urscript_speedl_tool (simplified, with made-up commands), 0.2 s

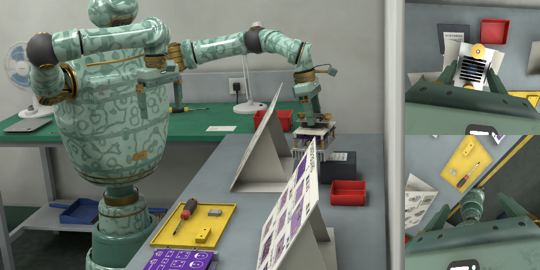R -147 409 1648, 0 100 0, -75 0 -66, 110. L 307 529 1855, 17 98 -8, -45 1 -89, 66. Base. Camera 754, -2 29 96, 100 8 0

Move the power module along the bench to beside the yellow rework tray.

right: speedl(in_tool([0.000, 0.000, 0.000, 0.00, 0.00, 0.00]), a=5)
right: rq_move(0)
left: speedl(in_tool([0.000, 0.000, 0.000, 0.00, 0.00, 0.00]), a=5)
left: rq_move(126)
set_base([0.021, -0.037, 0.03])
